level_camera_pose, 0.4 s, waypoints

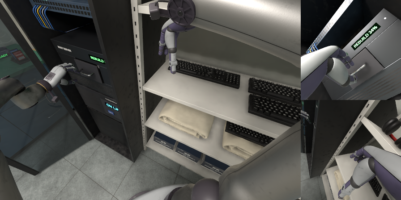R 60 216 405, 0 100 0, -17 0 99, 106, tips 16 -12 136, 28 115 137, 6 116 138, -18 116 134. L -423 424 602, 25 61 75, -29 79 -54, 33, tips 16 -27 137, 25 -77 138, 5 -76 137, -14 -78 134. Camera 516, 0 72 70, 100 0 0
R515554351500600500483500599106t500500500i500500500m500500500r500500500 L394606401525561575471579446033t500500500i500500500m500500500r500500500

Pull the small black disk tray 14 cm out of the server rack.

L401611413525561575471579445034
